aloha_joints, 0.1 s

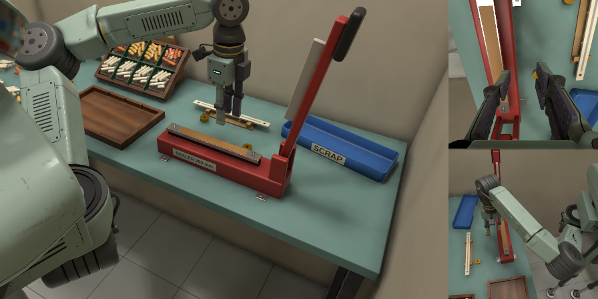R joints -73 117 68 105 58 101 -145, 638 91 125, 1 0 -100, 96 26 1, 38. Torso joints 487. Base. Camera 157 -396 577, 54 55 -64, 73 -68 3
[-1.274, 2.036, 1.195, 1.826, 1.021, 1.771, -2.537, 0.32, 0.487, 0.000, 0.000, 0.000]

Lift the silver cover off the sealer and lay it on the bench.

[-1.401, 1.981, 1.114, 1.917, 1.011, 1.819, -2.557, 0.32, 0.487, 0.000, 0.000, 0.000]
